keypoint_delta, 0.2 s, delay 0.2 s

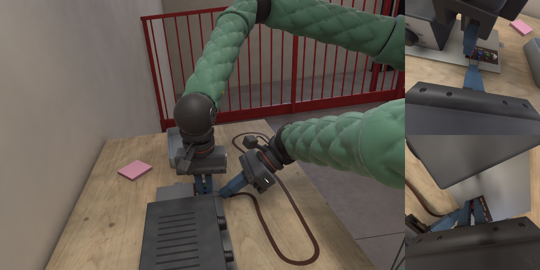R -37 424 534, 1 100 0, -100 1 9, 9. L 10 439 554, -82 57 -8, -9 0 100, 0. Camera 456, -5 44 89, 99 11 0

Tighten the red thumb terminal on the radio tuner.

R496500503496499467502500532 L500500500500500500500500500
